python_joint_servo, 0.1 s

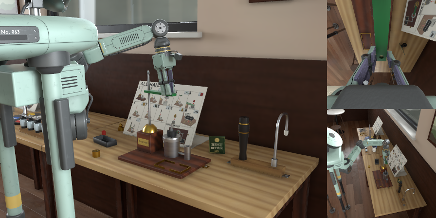R joints -55 113 72 89 58 99 46, 719 -2 291, 0 -18 -98, 100 0 0, 28. Torso joints 608. Base. Camera -337 -817 522, 76 61 -23, 62 -78 -2
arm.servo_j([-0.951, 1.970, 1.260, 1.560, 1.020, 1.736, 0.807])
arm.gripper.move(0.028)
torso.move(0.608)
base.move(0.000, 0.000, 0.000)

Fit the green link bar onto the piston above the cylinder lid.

arm.servo_j([-0.975, 1.923, 1.309, 1.642, 1.059, 1.662, 0.795])
arm.gripper.move(0.018)
torso.move(0.609)
